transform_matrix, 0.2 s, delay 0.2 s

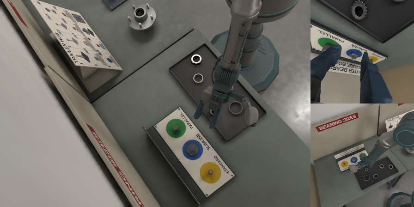R 677 206 99, 55 18 -82, -9 98 15, 55. Camera 930 335 1254, -15 -29 -94, -63 76 -14
matrix: -0.832 -0.092 0.547 0.677 0.007 0.984 0.175 0.206 -0.555 0.150 -0.819 0.099; gripper: 0.055

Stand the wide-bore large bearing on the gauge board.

matrix: -0.846 -0.081 0.526 0.574 0.024 0.982 0.188 0.192 -0.532 0.172 -0.829 0.091; gripper: 0.058
